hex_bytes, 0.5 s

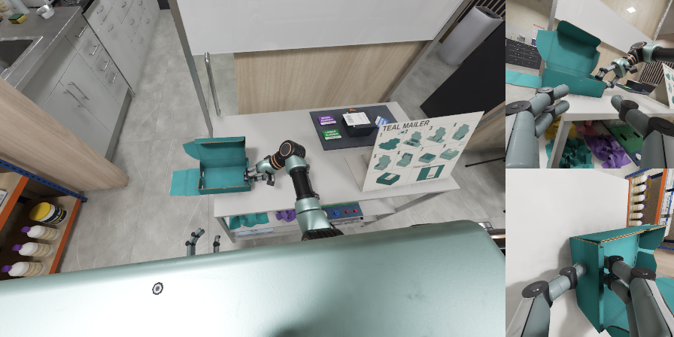R -11 704 350, -63 77 -6, -77 -64 -7, 10, tips 0 -14 145, 12 13 146, -12 13 147. L -158 682 111, 32 -12 94, 91 -25 -34, 55, tips 0 37 145, 12 -35 147, -12 -35 147. Base. Head -7 60. Camera 754, 0 87 49, 100 0 0

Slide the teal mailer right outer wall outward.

A426096677EC80F7EBFFF80080080080080080080080080080080080080080080090B800800800800800800800800800800800800800800
